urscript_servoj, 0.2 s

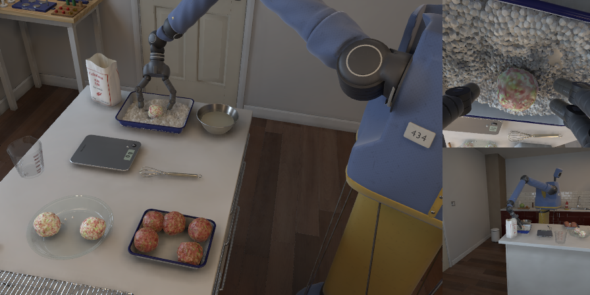R joints 45 118 -128 72 23 60 -31, 8 -1028 957, 46 30 -84, -56 83 0, 94, tips 0 -59 176, 15 57 178, -15 57 179. Torso joints 805. Base. Camera 1088 -60 1890, -67 -40 -62, -55 83 6
servoj([0.7923, 2.0536, -2.2336, 1.2605, 0.4007, 1.0522, -0.5365])
rq_move(98)
set_thumb([0.000, -0.059, 0.176])
set_index([0.015, 0.057, 0.178])
set_middle([-0.015, 0.057, 0.179])
set_torso([0.805])
set_base([0.000, 0.000, 0.0000])

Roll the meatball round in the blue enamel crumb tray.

servoj([0.6659, 2.0698, -2.1471, 1.3372, 0.3470, 0.9472, -0.5487])
rq_move(97)
set_thumb([0.000, -0.060, 0.177])
set_index([0.015, 0.058, 0.178])
set_middle([-0.015, 0.058, 0.179])
set_base([0.000, 0.000, 0.0003])
